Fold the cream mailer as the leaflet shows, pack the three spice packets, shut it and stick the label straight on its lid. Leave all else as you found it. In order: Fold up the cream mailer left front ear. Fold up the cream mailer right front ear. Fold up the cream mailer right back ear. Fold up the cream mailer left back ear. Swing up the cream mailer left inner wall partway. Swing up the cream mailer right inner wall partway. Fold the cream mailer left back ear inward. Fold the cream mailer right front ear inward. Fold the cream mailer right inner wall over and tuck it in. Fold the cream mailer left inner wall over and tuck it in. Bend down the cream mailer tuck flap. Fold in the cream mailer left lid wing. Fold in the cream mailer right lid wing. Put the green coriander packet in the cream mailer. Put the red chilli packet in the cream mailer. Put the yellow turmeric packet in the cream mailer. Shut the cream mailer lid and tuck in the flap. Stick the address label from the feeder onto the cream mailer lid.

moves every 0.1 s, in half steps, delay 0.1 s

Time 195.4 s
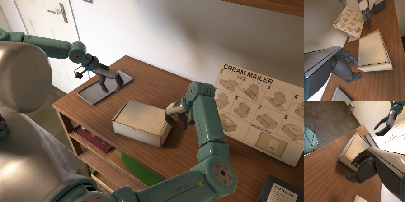C542 R523674401523597504415518549033t515523624i521571625m504572625e532632321 L449667453501600500401501489030t515476624i521431625m504430625e358597436

R570488416500466474500t501510498i500492499m500496499e538480430
R564494412500466474500t500501500i500499500m500498500e534480424
R560496408500464472500t500505499i500497499m500498499
R554502402500464472500t499496501i500503501m500500501
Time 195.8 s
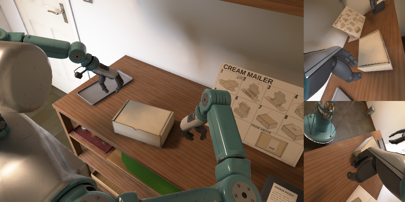C542 R538672383540591513411535527026t516527623i521567625m504569625e539628304 L449667453501600500401501489030t515476624i521431625m504430625e358597436

R548504400500464472500
R546506400500466472500
R548506398500466472500i500501500
R548506398500464474500
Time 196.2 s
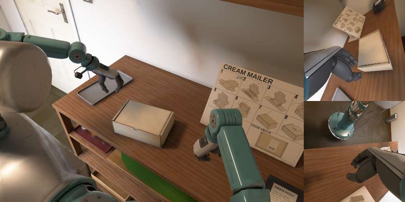C542 R548672362553581525416554505029t515525624i521569626m504569626e542625282 L449667453501600500401501489030t515476624i521431625m504430625e358597436

R548506398500464474500
R548508398500464472500
R548508398500464472500
R552508400500464472500
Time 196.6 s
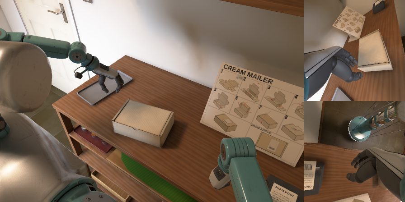C542 R559673341559569541430569484030t515524624i521569625m504569626e538617259 L449667453501600500401501489030t515476624i521431625m504430625e358597436

R560508404502462470500
R572512414502460468500
R582514424500460468500
R590516432500460468500 L500500500
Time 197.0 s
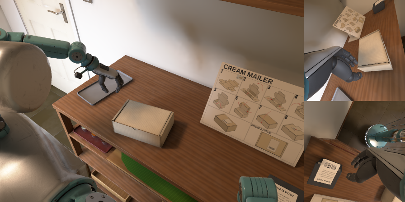C542 R573675323559555558454583468030t515524624i521569625m504569626e530606244 L449667453501600500401501489030t515476624i521431625m504430625e358597436

R588516442500462470500
R558508464500474480500
hold
R502500500
